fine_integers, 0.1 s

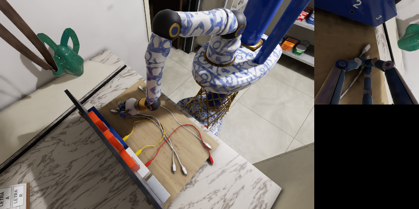R 617 -172 40, 47 -66 -58, -54 -74 40, 3, tips 0 -12 146, 3 2 141, -10 9 145. Base. Camera 678 315 772, -28 -44 -85, -79 61 -6
61681,-17171,4008,23006,-5041,8932,327,0,-1206,14562,303,190,14089,-955,921,14547,0,0,0

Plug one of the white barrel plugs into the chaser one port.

62280,-16134,6790,23323,-3749,9356,0,0,235,13805,-658,-388,13506,778,-403,13377,9,-7,2
